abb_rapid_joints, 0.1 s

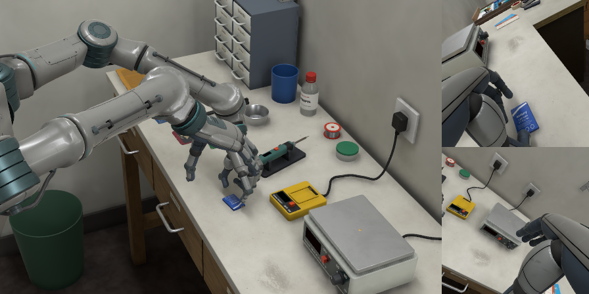R joints 140 28 59 103 86 63 -146, 543 0 319, 0 0 -100, 95 32 0, 93, tips 15 -10 122, 21 103 119, 4 105 123, -13 105 119, -28 101 98. L joints 90 59 65 73 -23 -60 -46, 569 281 28, -16 -13 -98, -57 82 -2, 32, tips 16 -12 110, 15 -83 111, 6 -36 87, -9 -31 78, -18 -32 70. Torso joints 803. Camera 563 -1080 1148, -1 81 -58, 100 2 0
T_ROB_R: MoveAbsJ [139.8,28.1,58.9,102.6,86.1,62.7,-145.7], vmax, fine, tool0;
T_ROB_R: g_MoveTo 93.1;
T_ROB_R: Set_thumb [14.8,-9.7,122.0];
T_ROB_R: Set_index [21.3,103.4,119.1];
T_ROB_R: Set_middle [3.9,105.1,122.9];
T_ROB_R: Set_ring [-12.6,105.4,119.5];
T_ROB_R: Set_little [-28.4,101.5,98.4];
T_ROB_L: MoveAbsJ [89.6,58.6,65.4,72.9,-22.9,-60.0,-46.0], vmax, fine, tool0;
T_ROB_L: g_MoveTo 32.4;
T_ROB_L: Set_thumb [15.6,-12.2,109.7];
T_ROB_L: Set_index [15.2,-82.7,111.0];
T_ROB_L: Set_middle [6.3,-36.5,87.2];
T_ROB_L: Set_ring [-9.0,-31.1,78.2];
T_ROB_L: Set_little [-18.4,-32.4,69.9];
Set_torso [803.1];

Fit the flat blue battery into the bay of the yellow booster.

T_ROB_R: MoveAbsJ [139.8,28.1,58.9,102.5,86.1,62.7,-145.8], vmax, fine, tool0;
T_ROB_L: MoveAbsJ [88.1,57.8,65.6,71.6,-22.0,-59.6,-47.5], vmax, fine, tool0;
T_ROB_L: g_MoveTo 32.6;
T_ROB_L: Set_thumb [15.5,-12.0,109.6];
T_ROB_L: Set_index [15.2,-82.8,110.9];
T_ROB_L: Set_middle [6.1,-36.5,87.6];
T_ROB_L: Set_ring [-9.1,-30.9,77.7];
T_ROB_L: Set_little [-17.8,-32.0,69.9];
